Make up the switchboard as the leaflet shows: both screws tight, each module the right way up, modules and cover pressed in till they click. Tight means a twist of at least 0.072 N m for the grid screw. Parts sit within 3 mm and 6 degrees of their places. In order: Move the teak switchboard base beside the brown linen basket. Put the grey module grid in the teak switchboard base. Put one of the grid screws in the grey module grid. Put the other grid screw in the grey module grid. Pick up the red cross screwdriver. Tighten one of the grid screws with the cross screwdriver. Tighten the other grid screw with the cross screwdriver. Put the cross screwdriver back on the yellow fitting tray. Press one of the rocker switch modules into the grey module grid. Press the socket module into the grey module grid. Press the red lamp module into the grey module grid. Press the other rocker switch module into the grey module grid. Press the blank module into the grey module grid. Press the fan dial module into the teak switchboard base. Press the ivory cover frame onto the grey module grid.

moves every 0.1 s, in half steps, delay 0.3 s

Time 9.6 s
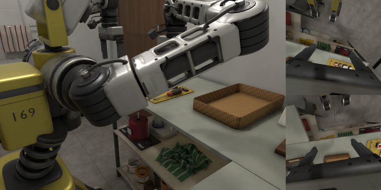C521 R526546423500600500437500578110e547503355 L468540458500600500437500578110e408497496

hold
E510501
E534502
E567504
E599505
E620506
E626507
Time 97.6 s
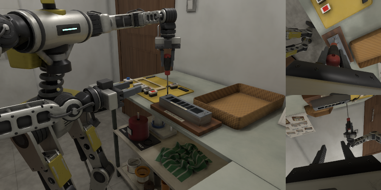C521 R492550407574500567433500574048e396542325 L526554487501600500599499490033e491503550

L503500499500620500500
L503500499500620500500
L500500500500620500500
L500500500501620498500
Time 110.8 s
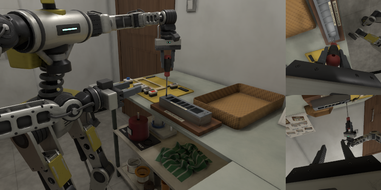C521 R492550407574500567433500574048e396542325 L527555486501600500400501495033e491504550

L499502502499522502500
L497502501500522500500
L498502499502522501500
L500502500502526501500
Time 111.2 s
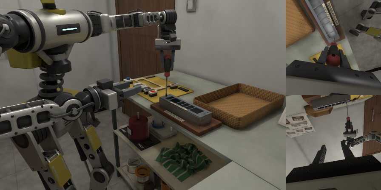C521 R492550407574500567433500574048e396542325 L527555486501600500401501512033e491504549

L500502500502542501500
L499502502500558500500
L499504502500566500500
L499502502502564501500
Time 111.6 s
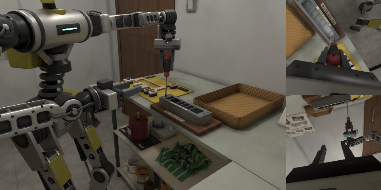C521 R492550407574500567433500574048e396542325 L526555486501600500405501531033e491504549

L500502500502550501500
L500502500502534501500e501494498
L500502500500524500500
L499502502500522500500
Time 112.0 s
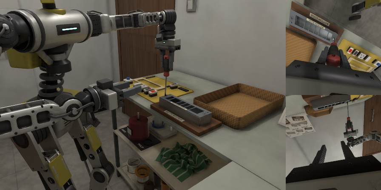C521 R492550407574500567433500574048e396542325 L526555486501600500429501571033e491504550

L499502502502522501500
L500504500502526501500
L502504501502542501500
L501502503502554501500
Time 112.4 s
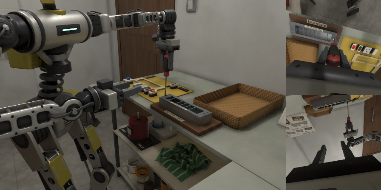C521 R492550407574500567433500574048e396542325 L526555486501600499443501582033e491504550

L501504503500546500500
L499504502500532500500
L500502500502524501500
L500502500502524501500
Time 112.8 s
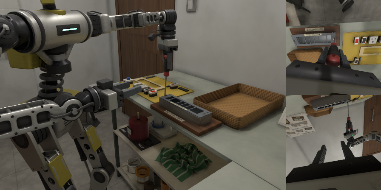C521 R492550407574500567433500574048e396542325 L526555486501600500473501596033e491504550

L500502500500522500500
L499502502500526500500
L501502503501542498500
L502504501503558499500
